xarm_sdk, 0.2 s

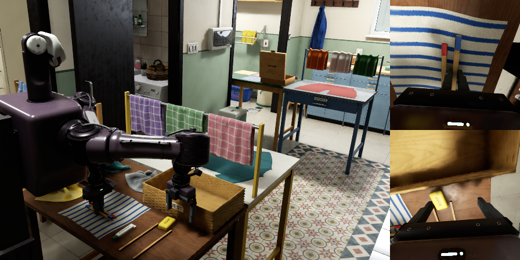R 417 -269 83, 0 0 -100, 0 -100 0, 110. L 255 38 25, 0 -1 -100, -100 -8 0, 12. Base. Camera -416 -1057 839, 71 62 -34, 67 -75 3
right.set_servo_cartesian([416.7, -269.4, 83.0, -179.9, 0.1, 0.0])
right.set_gripper_position(850)
left.set_servo_cartesian([254.8, 38.1, 25.5, 180.0, -0.3, -85.3])
left.set_gripper_position(95)
base.move(0.0, 0.0, 0.0)

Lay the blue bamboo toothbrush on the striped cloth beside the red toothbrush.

right.set_servo_cartesian([416.6, -269.5, 83.0, -180.0, 0.1, 0.0])
left.set_servo_cartesian([257.0, 37.9, 20.0, 180.0, -0.3, -85.3])
left.set_gripper_position(75)
